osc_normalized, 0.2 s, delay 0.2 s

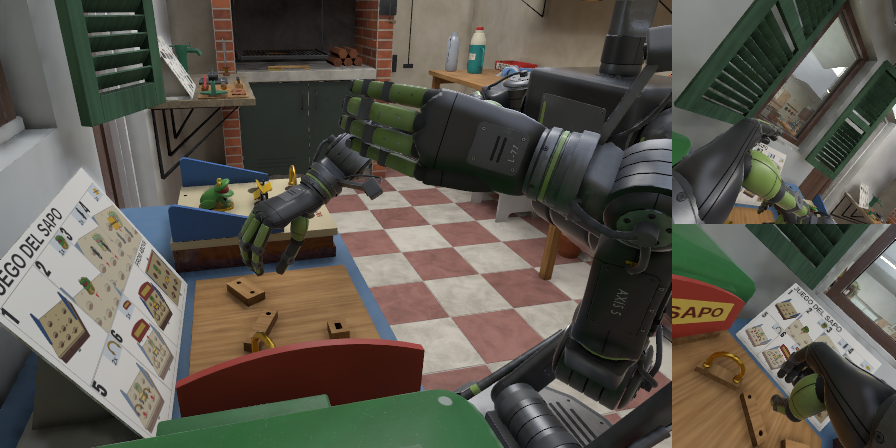R 623 41 141, 29 11 -95, 88 36 31, 26, tips 15 27 125, 21 67 126, 4 67 126, -13 68 122, -28 70 109. L 492 267 429, 19 -98 -5, -94 -17 -29, 96, tips 15 12 123, 21 -106 124, 4 -106 125, -13 -107 122, -28 -104 102. Base. Camera 660 710 518, -19 -89 -41, -98 21 1

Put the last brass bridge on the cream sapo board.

[0.038, 0.214, -0.059, 0.004, -0.004, 0.050, 0.47, 0.000, 0.000, 0.000, 0.000, 0.000, 0.000, 0.000, 0.000, 0.000, 0.000, 0.000, 0.000, 0.000, 0.000, 0.000, 0.000, 0.002, 0.000, 0.000, 0.000, 0.000, -1.00, 0.000, 0.000, 0.000, 0.000, 0.000, 0.000, 0.000, 0.000, 0.000, 0.000, 0.000, 0.000, 0.000, 0.000, 0.000, 0.000, 0.000, 0.000]
